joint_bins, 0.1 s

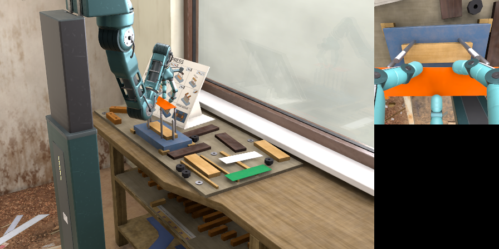R joints -29 17 129 19 -108 164, 389 211 211, 0 0 -100, -54 -84 0, 56, tips 0 -31 152, 30 17 152, -38 22 153. Torso joints 708. Base. Camera -657 -1628 926, 50 78 -37, 84 -54 0

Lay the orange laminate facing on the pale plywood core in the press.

129 128 127 131 128 125 72 128 128 128 128 128 128 128 128 128 128 128 128 128
